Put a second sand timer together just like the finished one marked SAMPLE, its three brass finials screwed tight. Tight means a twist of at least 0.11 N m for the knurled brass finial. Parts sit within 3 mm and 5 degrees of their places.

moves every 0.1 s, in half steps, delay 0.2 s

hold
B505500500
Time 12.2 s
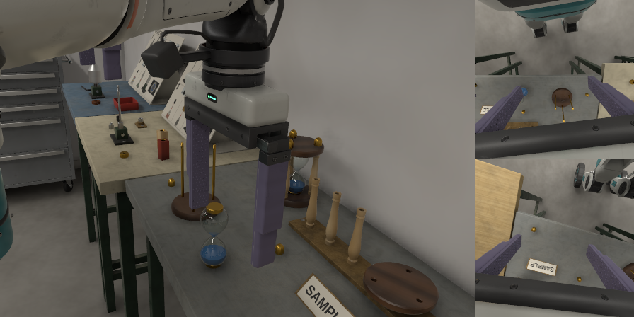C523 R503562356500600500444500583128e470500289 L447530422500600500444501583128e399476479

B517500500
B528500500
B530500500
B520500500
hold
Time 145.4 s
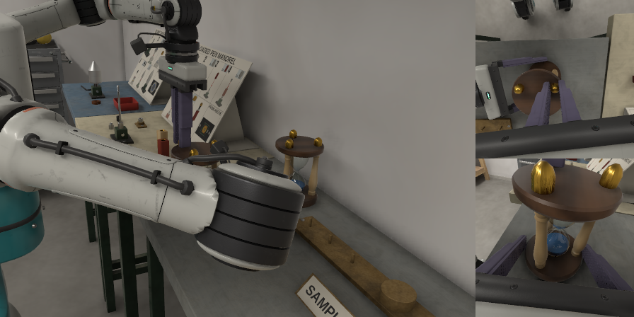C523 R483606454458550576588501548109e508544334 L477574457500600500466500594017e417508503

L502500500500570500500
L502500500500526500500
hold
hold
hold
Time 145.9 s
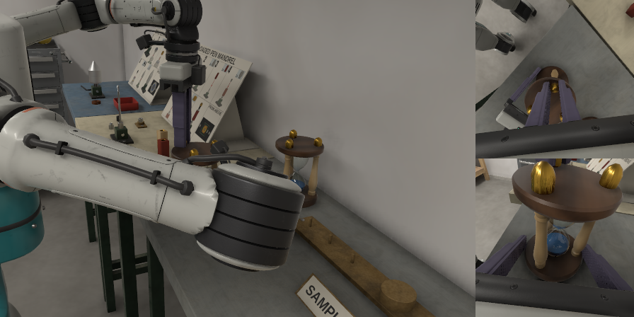C523 R483606454458550576587500548109e508544334 L477574457500600500519500598027e418511504

hold
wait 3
L498500500500450500500
L498500500500402500500e496480496
L500500500502384500500
L502498500500382500500
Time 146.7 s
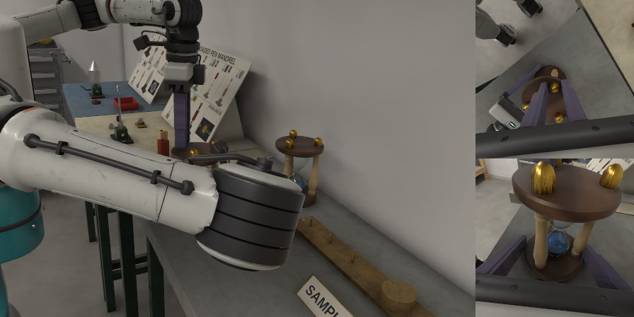C523 R483606454458550576587501549109e508544334 L477574457500600500483500598027e418509503

L500498500500382500500
L498500500500382500500
L500500498500382500500e494476494
L500500500500382500500
L500500500500382498500
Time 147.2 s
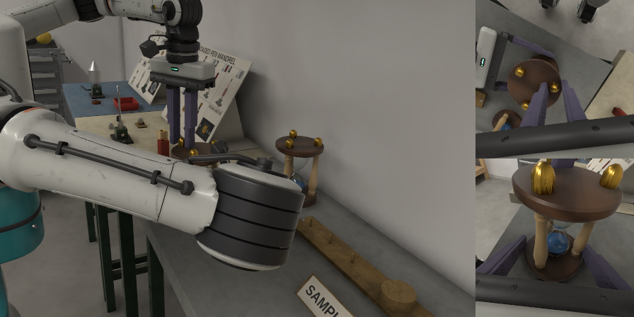C523 R483606454458550576587501549109e508544334 L477574457500600500404500528027e417504502

L500500500500382500500
L500498500500382500500e495472488
L500500500500382500500
L500500500502382500500
L500500500500382500500
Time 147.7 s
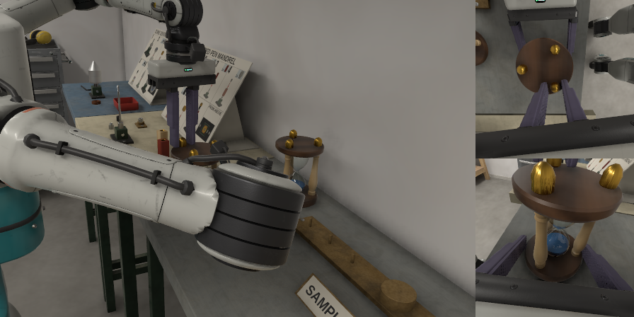C523 R483606454458550576587501549109e508544334 L477574457500600500433500426027e415497499

L500500500500382498500e493470484
L500500500500382500500
L500498500500382500500
L500498500502382500500
L498500500502382500500e495466474
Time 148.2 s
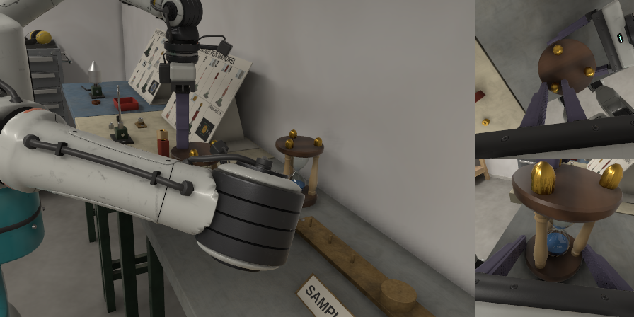C523 R483606454458550576587501549109e508544334 L477574457500600499537500407027e414490495

L500500500500382500500
L500500500500382500500
L500500500500382500500
L500500500502382500500
L500500500502390500473e496468460
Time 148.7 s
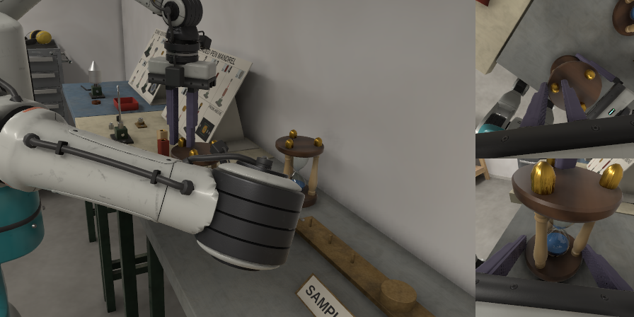C523 R483606454458550575587501549109e508544334 L477574457500600500600500493027e413482488

L500498500500432500500
L500498500500476500500
hold
L500500500500508500500
L500500500500550500500
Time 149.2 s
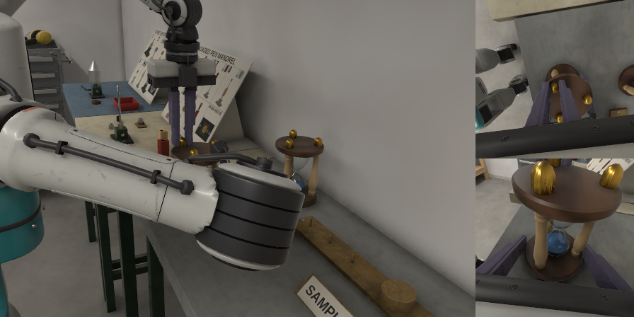C523 R483606454458550575587501549109e508543334 L477574457500600500589500545017e412477482

L500500500500594500500
L500500500500614500500
L500500500498618500500
L500500500498618500500
L500500500498618500500e505530526
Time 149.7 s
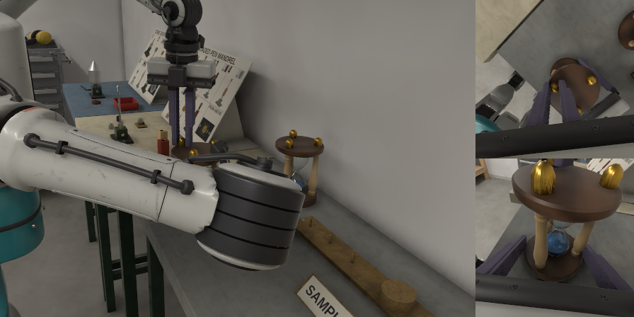C523 R483606454458550575587501549109e508543334 L477574457500600500594500466017e413484490

L500500500500618500500
L500500500500618500500
L500500502500618500500
L500500502500618502500
L500500500500618502500e505524514
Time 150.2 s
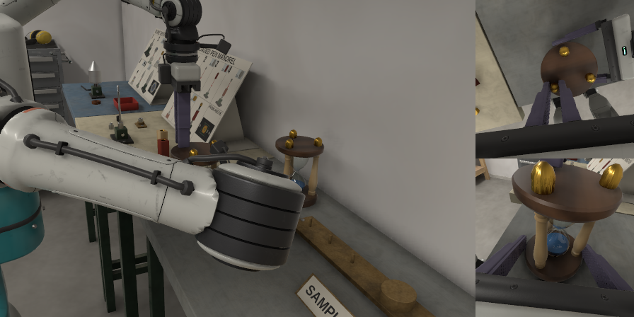C523 R483606454458550575587501549109e508544334 L477574457500600500511500401017e414492496

L500500500500618500500
L500500500500618500500
L500500502500618502500
L500500502500618502500e504522508
L500500502500618500500
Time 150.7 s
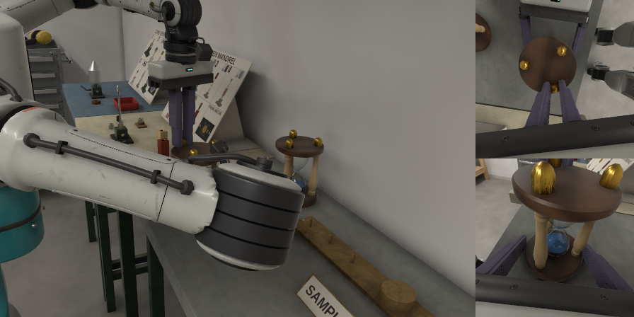C523 R483606454458550576587501548109e508544334 L477574457500600500415500447017e416500500

L500500500500618500500
L500500502500618502500
L500500500500618502500e506518504
L500500500500618502500
L500500500500618500500
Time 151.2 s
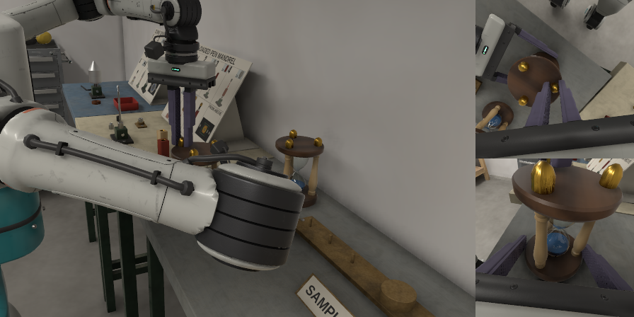C523 R483606454458550576587501548109e508544334 L477574457500600500415500553017e417506503

L502500502500616500500
L502500502500618500500e504512500
L502500500500610500510
L502500500500570500500
L502500500500526500500
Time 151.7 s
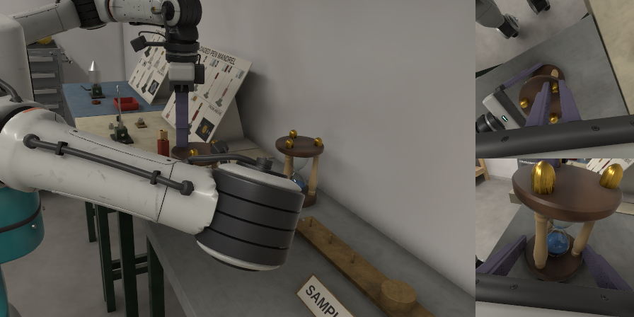C523 R483606454458550576588501548109e508544334 L477574457500600500507500600017e418510504

hold
hold
hold
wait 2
L498500500502452500500
L498500500502404500500
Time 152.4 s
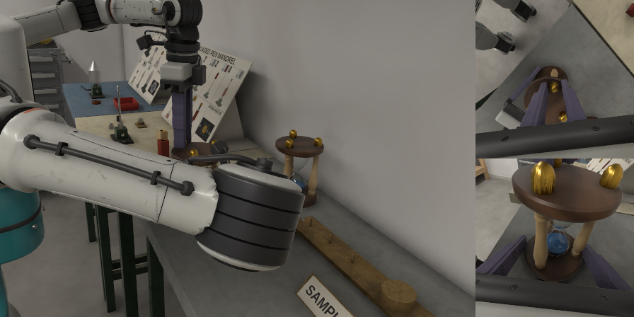C523 R483606454458550576587501549109e508544334 L477574457500600500519500598027e418511504

L500500500500388500500
L500500500500386500500e496480496
L500500500500386500500
L500500498500386498500
L500500498500386498500e494478496
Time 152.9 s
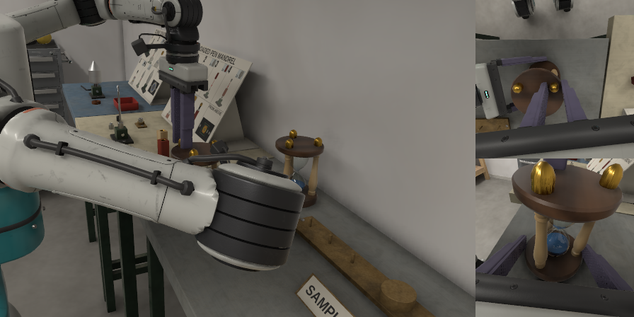C523 R483606454458550576587501549109e508544334 L477574457500600500428499569027e417506502

L500498500500386500500
L500500500500386500500
L500500500500386500500
L500500500500386500500e492474492
L500500500500386498500
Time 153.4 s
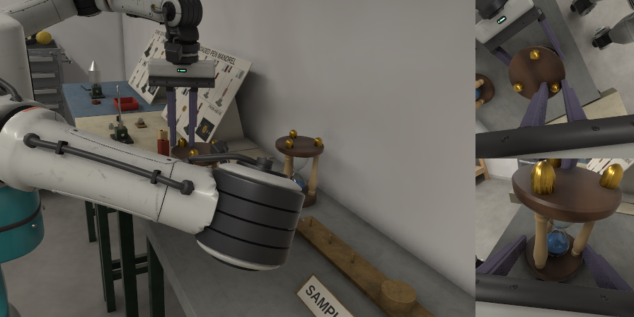C523 R483606454458550576587501549109e508543334 L477574457500600500405500469027e416501501

L500500500500386498500
L500500500500386500500
L500498500500386500500e495472484
L500500500500386500500
L498500500500386500500
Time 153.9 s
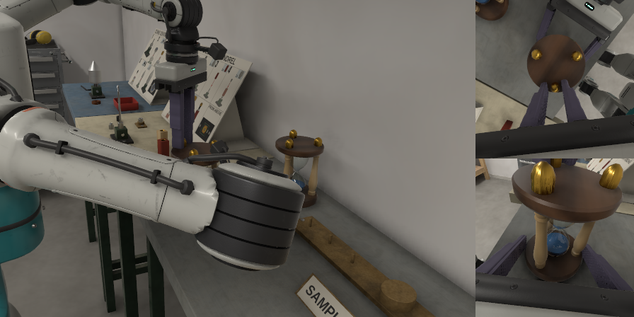C523 R483606454458550576587501549109e508544334 L477574457500600500483500402027e415494497

L500500500500386500500
L500500500500386500500e495468476
L500500500502386500500
L500498500502386500500
L500500500500386500500
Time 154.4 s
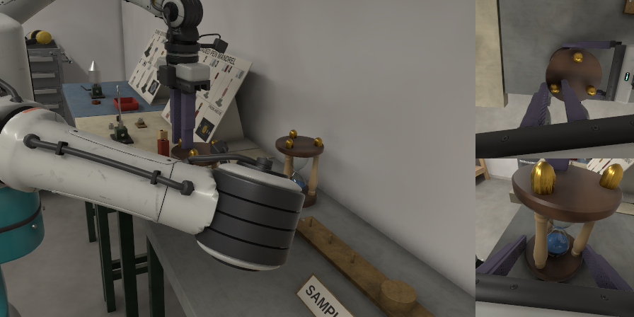C523 R483606454458550576587501549109e508544334 L477574457500600500579500438027e414486492

L500500500500386498500
L498500500500394500473
L500498500500434500500
L500498500500476500500
hold
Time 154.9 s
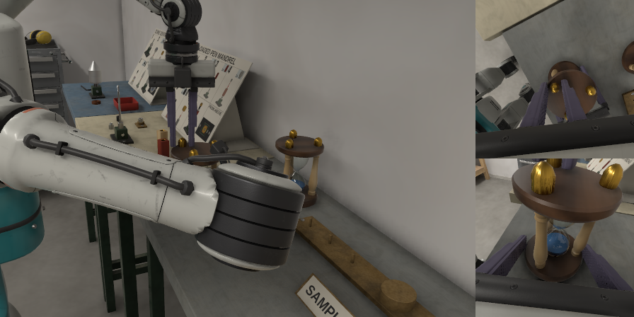C523 R483606454458550576587501549109e508544334 L477574457500600500596500526027e412480485

hold
hold
L500500500500508500500
L500502500500548500500
L500502500500588500500
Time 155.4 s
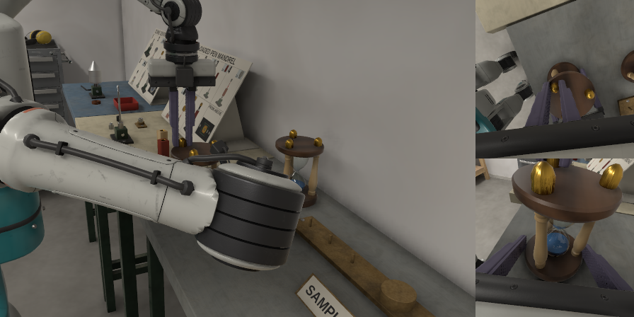C523 R483606454458550576587501549109e508544334 L477574457500600500597500526017e412480485

L500502500500606500500
L500502500500610500500e505526524
L500502500500610500500
L500502500500610500500
L500500500500610500500
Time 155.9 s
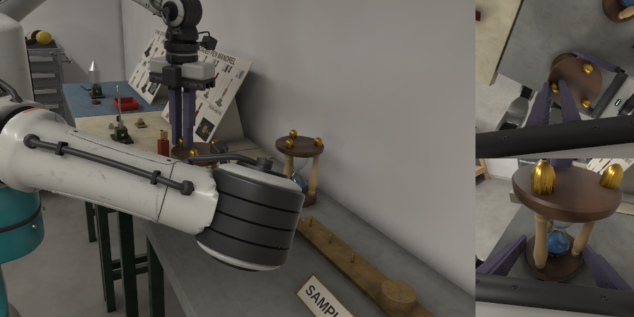C523 R483606454458550576587500549109e508544334 L477574457500600500578500437017e413487492

L500500500500610502500
L500500500500610502500e505524516
L500500502500610500500
L498500502500610500500
L500500502500610500500
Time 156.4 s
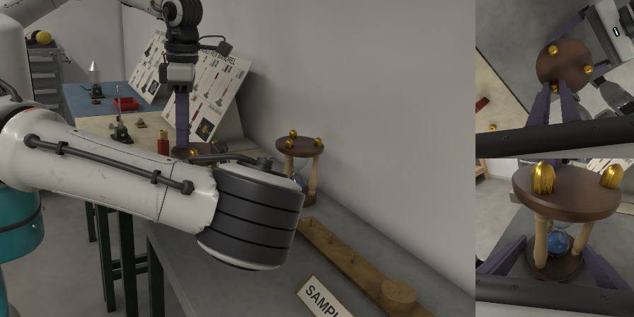C523 R483606454458550575587500549109e508543334 L477574457500600500485500401017e415494497

L500500502500610502500
L500500502500610502500e504520508
L500500502500610500500
L500500502500610500500
L500500502500608502500
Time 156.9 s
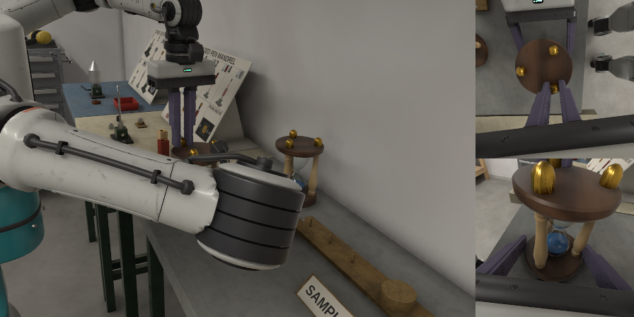C523 R483606454458550575587501548109e508543334 L477574457500600500407500463017e416501501

L500500502500608502500e506518504
L500502500500610500500
L500502500500610500500
L502500502500610502500
L502500502500610502500e504512500
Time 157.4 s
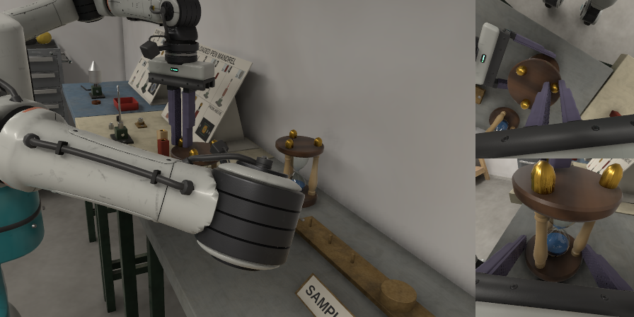C523 R483606454458550576588501548109e508544334 L477574457501600500421501561017e417507503

L502500500500610500500
L500500500502606498500
L500500500500584500500
L500500500500556500500
L500500500500532500500
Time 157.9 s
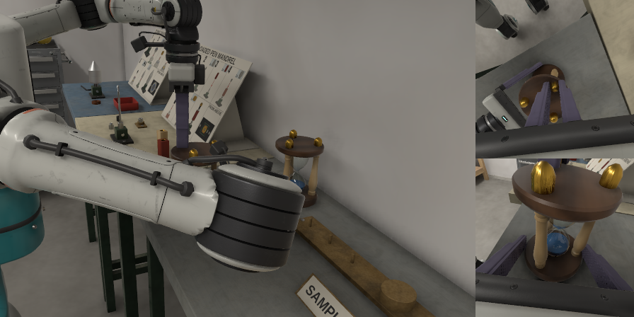C523 R483606454458550576588501548109e508544333 L477574457500600500503500600017e418511504

L498500500500518500500
hold
hold
R500500498500498500519 L500500500500500500515
hold
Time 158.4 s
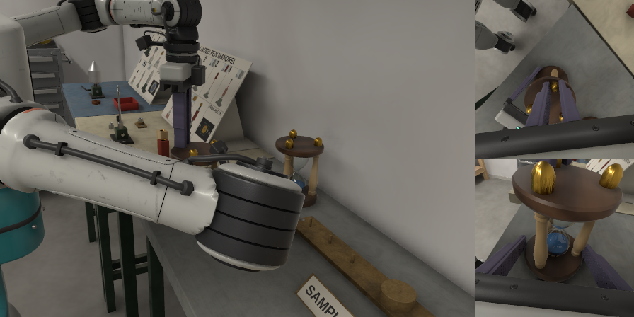C523 R483606454458550576588500548109e508544333 L477574457500600500518500598017e418511504

hold
hold
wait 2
R502498498 L500496500
R511486481 L500476500
R522472459 L496452500500498500528
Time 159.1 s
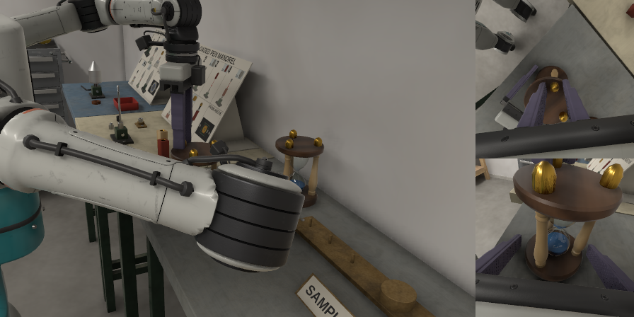C523 R483606454458550575587500549128e508544333 L477574457500600500518500598032e418511504

R529464445 L478440497502486500500
R533460440 L456440496502472500500e472458509
R533458440 L434448497500456500500e457458518
R533458440 L418456496500446502500e447462525
R531464448 L412462495500442502500
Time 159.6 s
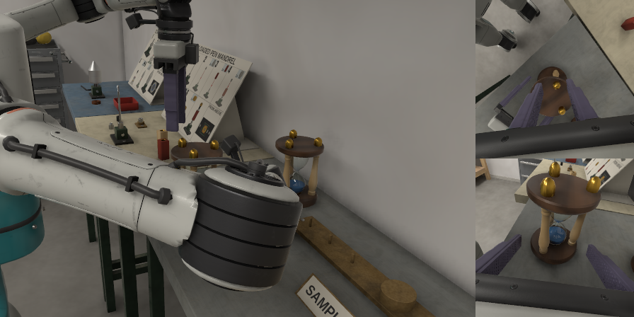C523 R491598441458550576587500548128e504539319 L470561456501600500503499600060e412502505

R522472459 L414464495500442502500
R511486477 L430472496498452502500
L448478497498466502500
R502500500 L472488499500482502500
hold
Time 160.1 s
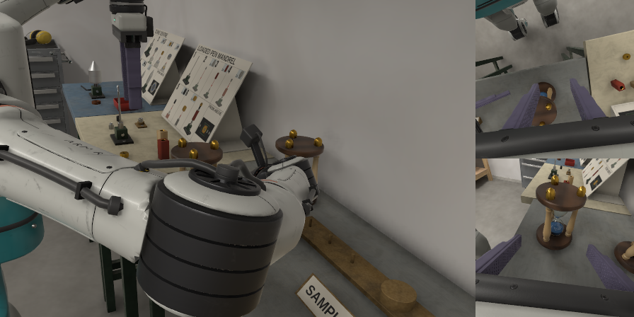C523 R496590430458550576587500549128e501536311 L449551455501600500456500590060e398495511

hold
hold
hold
hold
hold
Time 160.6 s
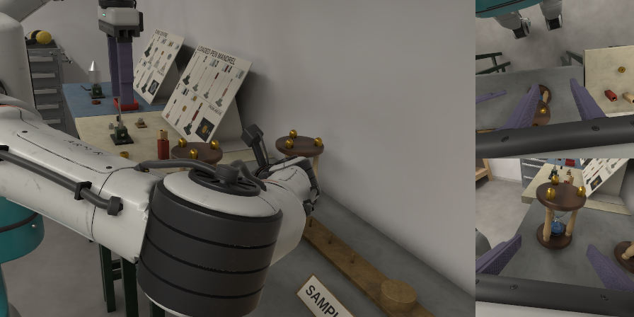C523 R497590430458550575587500549128e501536311 L447551455500600500451500587060e398495511

hold
hold
hold
hold
hold
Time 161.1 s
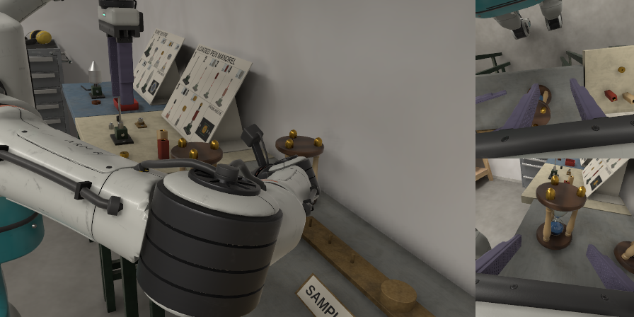C523 R497590430458550575587500549128e501536311 L447551455500600500451500587060e398495511

hold
hold
hold
hold
hold
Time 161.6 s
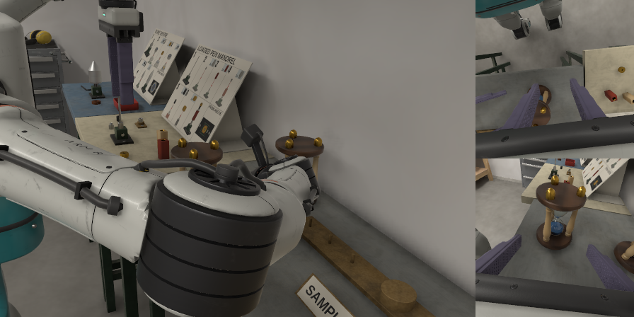C523 R497590430458550575587500549128e501536311 L447551455500600500451500587060e398495511

done
